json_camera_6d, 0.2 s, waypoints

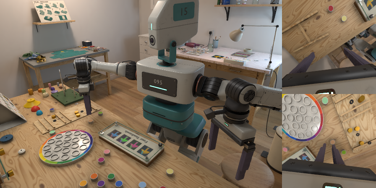R -281 91 1053, 3 91 42, -17 -41 90, 26. L 283 223 658, 2 90 44, -31 -41 86, 128. Base. Camera 617, -3 -90 -43
{"right": {"position": [-0.281, 0.091, 1.053], "rotation": [-0.986, 0.099, -0.137, -0.166, -0.412, 0.896], "gripper": 0.026}, "left": {"position": [0.283, 0.223, 0.658], "rotation": [-0.952, 0.154, -0.265, -0.306, -0.415, 0.857], "gripper": 0.128}, "base": [0.000, 0.000, 0.000]}

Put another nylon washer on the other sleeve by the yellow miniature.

{"right": {"position": [-0.341, 0.059, 1.131], "rotation": [-0.980, 0.113, -0.165, -0.197, -0.419, 0.886], "gripper": 0.026}, "left": {"position": [0.283, 0.223, 0.659], "rotation": [-0.957, 0.151, -0.250, -0.290, -0.416, 0.862], "gripper": 0.128}, "base": [0.000, 0.000, 0.000]}
